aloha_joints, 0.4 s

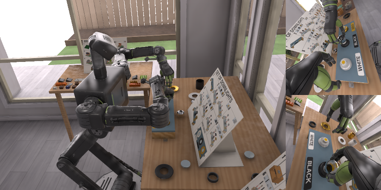R joints 89 -6 -89 103 65 -64 45, 297 223 935, -1 -1 -100, 34 94 -1, 40, tips 15 18 124, 24 73 125, 6 73 125, -10 42 56, -22 42 51. L joints 101 115 -90 124 116 -73 -43, 267 401 966, 0 0 -100, -64 77 0, 54, tips 14 -13 124, 24 -82 125, 6 -82 125, -10 -40 66, -22 -39 60. Torso joints 372. Base. Camera 567 -977 1752, -27 81 -52, 96 27 -8
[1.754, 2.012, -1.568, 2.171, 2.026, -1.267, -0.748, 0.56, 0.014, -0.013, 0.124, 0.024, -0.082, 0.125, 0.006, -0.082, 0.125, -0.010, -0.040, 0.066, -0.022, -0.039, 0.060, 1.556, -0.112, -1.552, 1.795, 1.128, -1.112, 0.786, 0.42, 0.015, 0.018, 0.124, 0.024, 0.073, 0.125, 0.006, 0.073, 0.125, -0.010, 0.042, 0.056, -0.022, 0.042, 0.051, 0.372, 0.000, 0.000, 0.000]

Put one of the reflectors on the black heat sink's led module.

[1.757, 2.009, -1.557, 2.170, 2.031, -1.278, -0.741, 0.56, 0.015, -0.013, 0.125, 0.024, -0.082, 0.125, 0.006, -0.081, 0.126, -0.010, -0.040, 0.066, -0.021, -0.039, 0.060, 1.567, -0.112, -1.580, 1.794, 1.126, -1.084, 0.800, 0.27, 0.016, 0.031, 0.122, 0.023, 0.067, 0.124, 0.006, 0.067, 0.124, -0.010, 0.042, 0.057, -0.022, 0.042, 0.051, 0.368, 0.000, 0.000, 0.000]
